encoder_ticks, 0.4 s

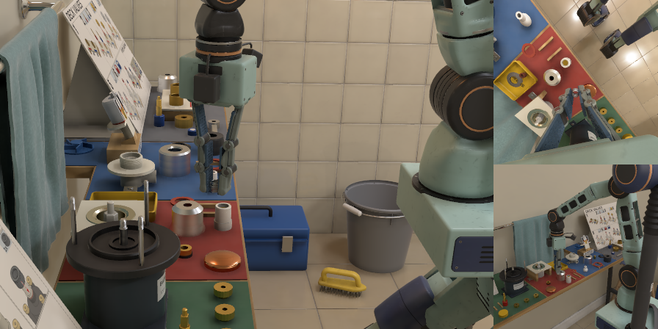R joints 0 11 14 114 -3 56 -52, 430 87 110, 0 0 -100, -92 40 0, 15. Torso joints 218. Base. Camera 466 1103 521, -7 -93 -36, -100 7 3
2051,2171,2204,3341,2015,2681,1461,15,218,0,0,2048

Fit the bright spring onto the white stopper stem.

2021,2302,2172,3100,1997,2800,1624,0,218,0,0,2048
